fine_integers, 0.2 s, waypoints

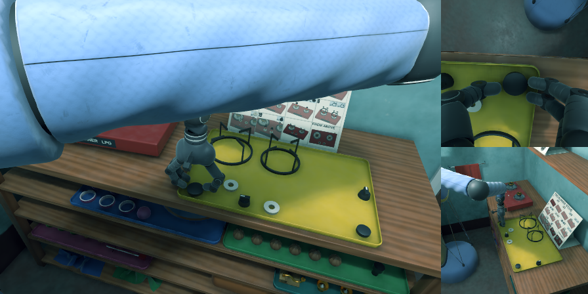R 598 -309 28, -1 0 -100, -4 100 0, 46, tips 0 -35 159, 15 33 160, -15 33 160. Base. Camera 13 -562 677, 75 24 -61, 33 -94 5
59780,-30903,2833,646,-31334,-56,4558,0,-3506,15862,1517,3307,16021,-1517,3297,16013,0,0,0

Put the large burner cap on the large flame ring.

59748,-30836,1764,667,-31370,-81,4521,0,-3526,15864,1517,3271,16009,-1517,3261,16001,2,-1,1
